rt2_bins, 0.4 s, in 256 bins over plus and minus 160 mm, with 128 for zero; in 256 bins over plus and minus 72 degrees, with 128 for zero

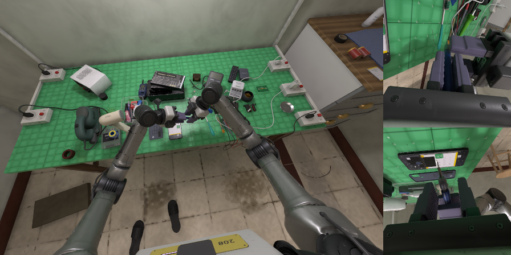R 513 -43 114, -10 56 -82, -98 -17 0, 34. L 510 -6 124, 14 -80 -58, 10 -58 81, 13. Camera 218 -9 666, 40 -6 -92, -15 -99 0

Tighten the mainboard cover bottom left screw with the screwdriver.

0 118 119 134 120 110 151 55 150 157 121 175 136 129 227
